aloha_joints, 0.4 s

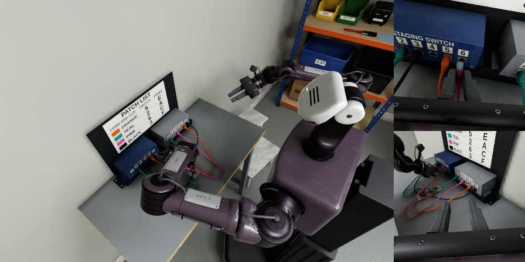R joints 107 103 -107 119 -31 32 -110, 480 -280 233, 53 75 -39, 82 -58 0, 30. L joints 98 26 -123 99 -46 -53 -17, 635 119 69, 83 12 -55, 14 -99 0, 13. Torso joints 727. Base. Camera 83 458 965, 43 -49 -76, -79 -61 -6
[1.716, 0.446, -2.140, 1.727, -0.807, -0.922, -0.289, 0.12, 1.874, 1.795, -1.874, 2.085, -0.548, 0.566, -1.927, 0.27, 0.727, 0.000, 0.000, 0.000]

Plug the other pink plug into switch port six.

[1.717, 0.435, -2.150, 1.691, -0.773, -0.899, -0.318, 0.00, 1.874, 1.796, -1.874, 2.085, -0.548, 0.566, -1.927, 0.27, 0.727, 0.000, 0.000, 0.000]
